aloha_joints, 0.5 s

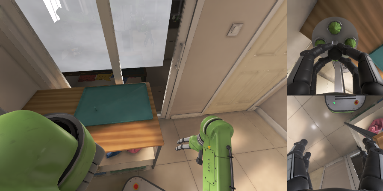R joints -15 -51 96 74 105 165 30, 368 -119 60, 0 0 -100, 0 100 0, 126, tips 18 -74 147, 18 74 147, -18 74 147, -18 -74 147. L joints 95 67 32 10 126 140 -166, 24 813 207, 0 0 -100, 96 -29 0, 8, tips 20 11 145, 18 -13 145, -18 -14 146, -18 14 146. Torso joints 631. Base. Head 25 46. Camera 103 37 659, 63 29 -72, 42 -91 0
[1.661, 1.171, 0.562, 0.174, 2.197, 2.446, -2.901, 0.06, 0.020, 0.011, 0.145, 0.018, -0.013, 0.145, -0.018, -0.014, 0.146, -0.018, 0.014, 0.146, -0.258, -0.898, 1.679, 1.283, 1.831, 2.879, 0.517, 1.00, 0.018, -0.074, 0.147, 0.018, 0.074, 0.147, -0.018, 0.074, 0.147, -0.018, -0.074, 0.147, 0.631, 0.000, 0.000, 0.000, 0.436, 0.799]

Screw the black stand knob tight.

[1.662, 1.174, 0.559, 0.174, 2.196, 2.447, -2.903, 0.16, 0.019, 0.020, 0.147, 0.018, -0.020, 0.146, -0.018, -0.021, 0.147, -0.018, 0.019, 0.146, -0.257, -0.898, 1.679, 1.283, 1.831, 2.879, 0.517, 1.00, 0.018, -0.074, 0.147, 0.018, 0.074, 0.147, -0.018, 0.074, 0.147, -0.018, -0.074, 0.147, 0.631, 0.000, 0.000, 0.000, 0.434, 0.799]
